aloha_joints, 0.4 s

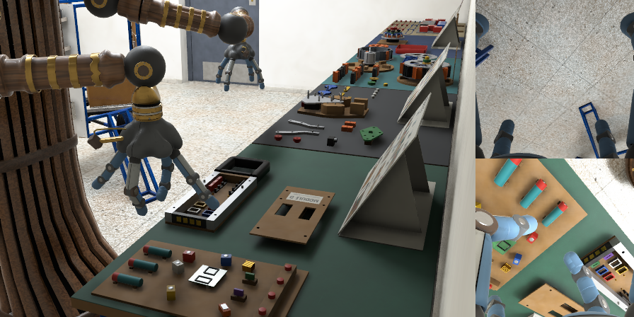R joints 52 80 -87 88 79 -92 -63, 746 -356 135, 0 0 -100, -14 99 0, 56, tips 0 -44 179, 141 0 162, 0 32 179, -141 0 162. L joints 31 76 89 92 -76 -92 -32, 250 869 96, 0 -1 -100, 0 -100 1, 195, tips 0 110 179, 110 0 179, 0 -110 179, -110 0 179. Torso joints 338. Base. Camera 1440 -1180 619, -48 81 -35, 86 50 -1
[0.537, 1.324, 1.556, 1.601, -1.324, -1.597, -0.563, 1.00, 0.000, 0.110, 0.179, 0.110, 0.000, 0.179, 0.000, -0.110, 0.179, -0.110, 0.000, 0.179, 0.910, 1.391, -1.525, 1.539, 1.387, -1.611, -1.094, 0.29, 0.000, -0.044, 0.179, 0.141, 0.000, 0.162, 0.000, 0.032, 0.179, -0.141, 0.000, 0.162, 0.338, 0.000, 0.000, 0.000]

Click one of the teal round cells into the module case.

[0.534, 1.323, 1.556, 1.605, -1.321, -1.594, -0.564, 1.00, 0.000, 0.110, 0.179, 0.110, 0.000, 0.179, 0.000, -0.110, 0.179, -0.110, 0.000, 0.179, 0.910, 1.391, -1.525, 1.541, 1.387, -1.612, -1.092, 0.18, 0.000, -0.030, 0.179, 0.146, 0.000, 0.158, 0.000, 0.026, 0.178, -0.146, 0.000, 0.158, 0.338, 0.000, 0.000, 0.000]
